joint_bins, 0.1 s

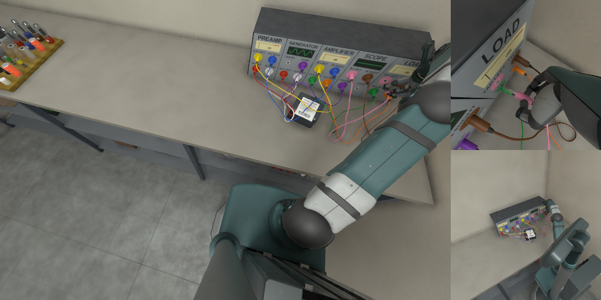R joints 31 53 54 59 67, 684 -331 958, 27 49 -83, 2 -87 -50, 2, tips 18 35 106, 19 58 108, 6 45 63. Torso joints 591. Base. Camera -2 188 1520, 40 11 -91, 26 -96 0

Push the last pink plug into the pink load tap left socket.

128 128 128 128 128 0 128 128 128 128 128 128 128 128 128 128 128 128 128
